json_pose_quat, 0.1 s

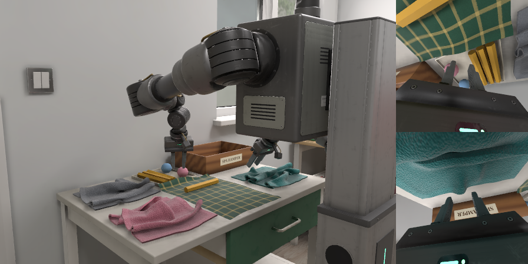R 490 -352 44, 57 0 -82, -1 100 0, 45. L 603 -15 73, 23 -15 -96, 54 84 -1, 30. Base. Camera -420 796 410, 74 -66 -15, -67 -74 0
{"right": {"position": [0.490, -0.352, 0.044], "rotation": [0.302, -0.003, 0.953, 0.001], "gripper": 0.045}, "left": {"position": [0.603, -0.015, 0.073], "rotation": [0.133, 0.280, 0.950, -0.042], "gripper": 0.030}, "base": [0.000, 0.000, 0.000]}

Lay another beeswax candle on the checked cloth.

{"right": {"position": [0.490, -0.353, 0.044]}, "left": {"position": [0.617, -0.010, 0.074], "rotation": [0.136, 0.209, 0.968, -0.032]}}
